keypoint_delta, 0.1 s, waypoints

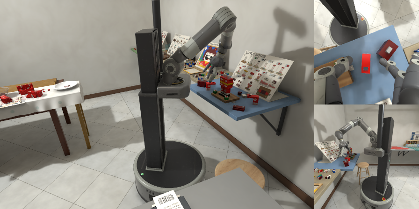R 383 542 1497, -36 93 2, 6 1 100, 77, tips 0 -53 176, 30 124 158, 0 48 178, -30 125 157. Base. Camera 1427, -3 45 89, 100 7 0

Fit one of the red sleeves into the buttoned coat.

R498504500502500516501500484t500503500i500500500m500491499r500498502 B501500500
